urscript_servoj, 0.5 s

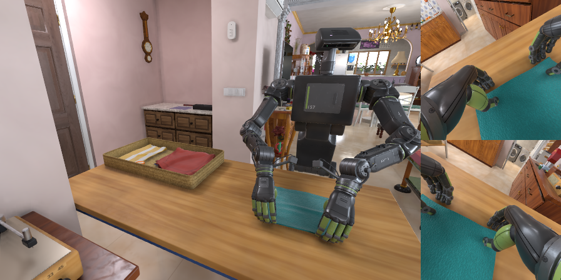R joints 47 19 -47 64 36 -49 33, 650 -108 819, 4 26 -97, 100 6 6, 29, tips 15 25 125, 21 68 126, 4 68 125, -13 69 121, -28 71 109. L joints 59 15 -70 59 42 -46 51, 649 39 818, 0 -26 -97, -100 5 -1, 28, tips 15 -25 124, 21 -68 125, 4 -68 125, -13 -68 122, -27 -71 109. Torso joints 445. Base. Camera 1284 -21 1295, -85 -44 -31, -46 89 -1
servoj([0.8228, 0.3307, -0.8215, 1.1251, 0.6276, -0.8614, 0.5748]) # right
rq_move(179) # right
set_thumb([0.015, 0.025, 0.125]) # right
set_index([0.021, 0.068, 0.126]) # right
set_middle([0.004, 0.068, 0.125]) # right
set_ring([-0.013, 0.069, 0.121]) # right
set_little([-0.028, 0.071, 0.109]) # right
servoj([1.0293, 0.2632, -1.2291, 1.0252, 0.7291, -0.7944, 0.8838]) # left
rq_move(182) # left
set_thumb([0.015, -0.025, 0.124]) # left
set_index([0.021, -0.068, 0.125]) # left
set_middle([0.004, -0.068, 0.125]) # left
set_ring([-0.013, -0.068, 0.122]) # left
set_little([-0.027, -0.071, 0.109]) # left
set_torso([0.445])
set_base([0.000, 0.000, 0.0000])

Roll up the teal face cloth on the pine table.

servoj([0.8116, 0.3369, -0.8174, 1.1453, 0.6194, -0.8698, 0.5944]) # right
rq_move(216) # right
set_thumb([0.015, 0.033, 0.125]) # right
set_index([0.021, 0.060, 0.126]) # right
set_middle([0.004, 0.061, 0.125]) # right
set_ring([-0.013, 0.062, 0.121]) # right
set_little([-0.028, 0.064, 0.109]) # right
servoj([1.0173, 0.2760, -1.2309, 1.0603, 0.6920, -0.8005, 0.9198]) # left
rq_move(209) # left
set_thumb([0.015, -0.031, 0.124]) # left
set_index([0.021, -0.062, 0.125]) # left
set_middle([0.004, -0.063, 0.125]) # left
set_ring([-0.013, -0.062, 0.122]) # left
set_little([-0.027, -0.064, 0.109]) # left
